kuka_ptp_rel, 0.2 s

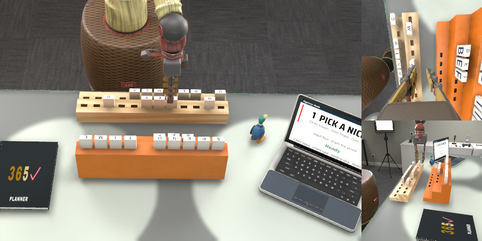R joints -15 0 28 96 0 55 -71, 526 133 156, 1 0 -100, 100 -6 1, 28. Torso joints 319. Camera 1821 -1 1590, -63 9 -77, 8 100 4

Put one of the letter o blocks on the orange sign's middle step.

PTP_REL {A1 -1.28, A2 -1.87, A3 1.32, A4 2.97, A5 0.01, A6 -2.39, A7 1.27}
